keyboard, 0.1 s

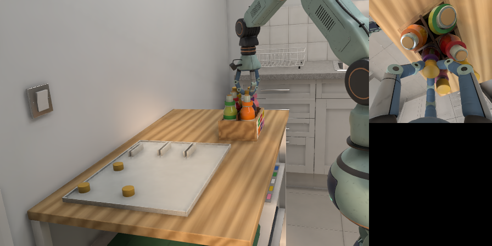R 238 305 1436, 0 100 1, -17 -1 99, 28, tips 0 -21 145, 20 12 145, -18 11 145. Base. Camera 478, -2 28 96, 100 8 0

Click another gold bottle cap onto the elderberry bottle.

> r1 thumb 0 -2 -1 index 2 1 0 middle -2 1 0
